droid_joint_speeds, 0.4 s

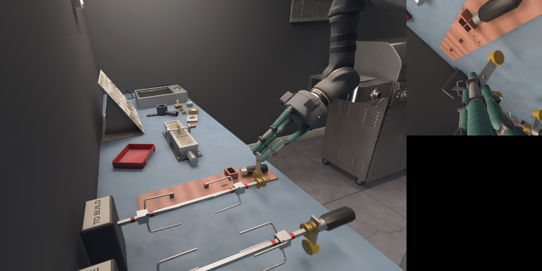R joints 16 76 58 130 -67 -64 97, 440 -318 131, 81 -3 -58, -58 1 -81, 23. Torso joints 919. Base. Camera 771 155 448, -31 -85 -42, -93 36 -5

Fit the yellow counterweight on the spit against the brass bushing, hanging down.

[-0.31, 0.45, 0.08, 0.44, 0.25, -0.04, -0.63, 1.00, 0.000, 0.000, 0.000, 0.000]
